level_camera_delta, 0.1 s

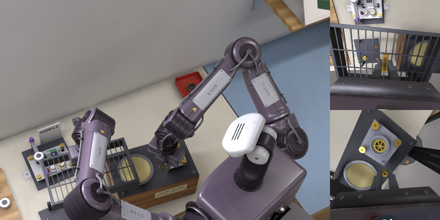R 102 1600 898, 0 100 0, 86 0 -51, 15. L -141 1557 862, 0 100 0, 94 0 34, 14. Base. Camera 1802, 5 82 58, 100 -7 0

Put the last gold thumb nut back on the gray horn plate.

R507505517500490500485 L500499502500500500486 B500500500
